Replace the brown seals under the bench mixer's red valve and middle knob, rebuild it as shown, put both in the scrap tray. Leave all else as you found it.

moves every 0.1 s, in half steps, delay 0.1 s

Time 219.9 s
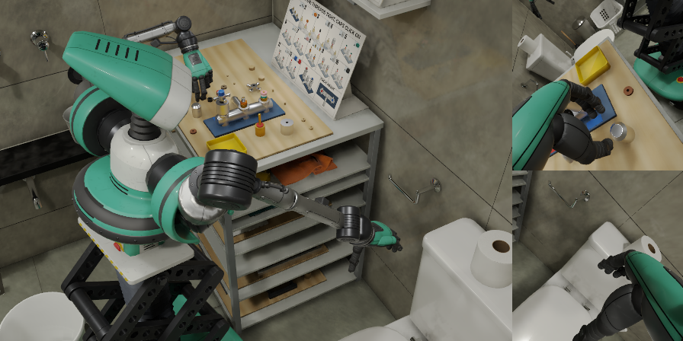C542 R556777484501600501578499563096t515488623i521606624m504606625r487607622l472604602e479676443 L438778659500600500454500589038t515480624i524427626m507427625r491460566l479461559e362731638

hold
hold
hold
hold
L500526498
L500548496
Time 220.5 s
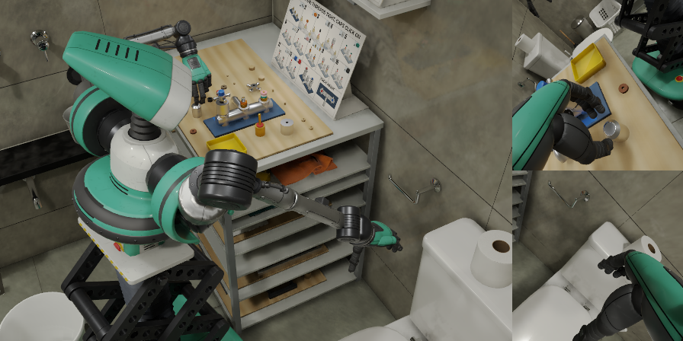C542 R556777484501600501578499563096t515488623i521606624m504606625r487607622l472604602e479676443 L437781659500600500454500589038t515480624i524427626m507427625r491460566l479461559e361732638

L498546498
L498530500
L500516500
hold
hold
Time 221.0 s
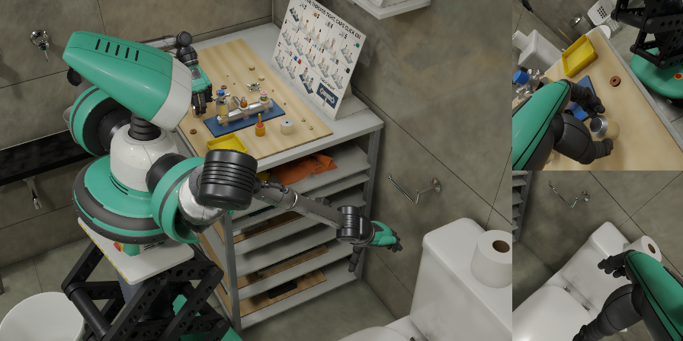C542 R556777484501600501578499563096t515488623i521606624m504606625r487607622l472604602e479676443 L437790659499600500454500589038t515480624i524427626m507427625r491460566l479461559e361734638

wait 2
Lt500497500i500505500m499503500
Lt500495500i500507500m499505500
Lt500495500i500507500m500505500
Lt500501500i500507500m500505500
Lt500501500i500502500m500505500
Li500501499m500505500
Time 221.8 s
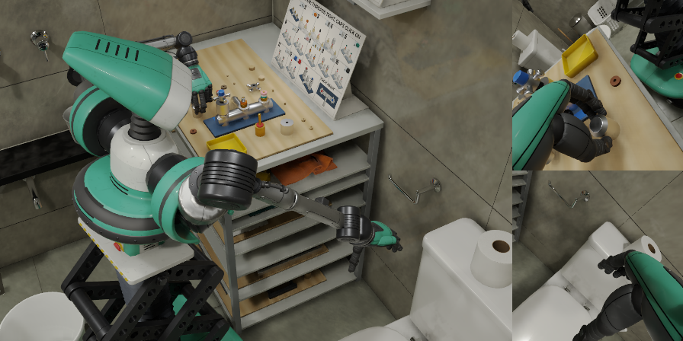C542 R556777484501600501578499563096t515488623i521606624m504606625r487607622l472604602e479676443 L437790659500600500454500589029t515477625i524434626m506433626r491460566l479461559e361734638

Lm500503500
L500498500t501492499i499507499m500502499r500500499
L500492500t501485497i499510498m500505497r500500497l500500498
L500480500l501500497e502492502
L504458500t501485497m500506498r500500497e502486502
